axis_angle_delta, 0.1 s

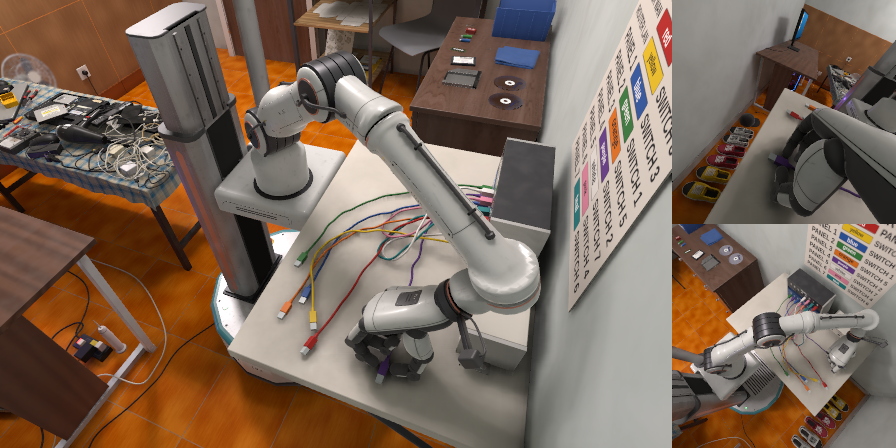R 493 -442 -1, -1 -25 -97, -100 5 0, 8, tips 24 46 155, 25 88 157, 9 62 106, -14 57 94, -31 56 84. Base. Camera 557 -735 698, -29 62 -73, 93 37 -5

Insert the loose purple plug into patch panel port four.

position: -0.1 0.0 0.0; rotation: 0.06 0.15 0.99 0.4; gripper: 0.7; thumb: 0.0 0.1 0.0; index: 0.0 0.0 0.0; middle: 0.0 0.0 0.0; ring: 0.0 0.1 -0.1; little: 0.0 0.0 0.0
